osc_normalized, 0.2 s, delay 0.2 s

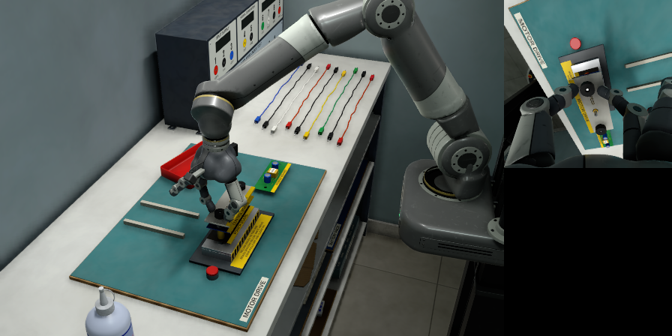R 581 184 154, 0 0 -100, 91 -41 0, 33, tips 0 -29 176, 30 123 158, 0 27 178, -30 124 157. Base. Camera 207 1214 992, 23 -80 -55, -96 -27 -1

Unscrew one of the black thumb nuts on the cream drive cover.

[-0.003, 0.000, -0.003, -0.005, -0.001, -0.329, 0.87, 0.000, 0.000, 0.000, 0.000, 0.000, 0.000, 0.000, -0.014, 0.000, 0.000, 0.000, 0.000, 0.000, 0.000, 0.000]
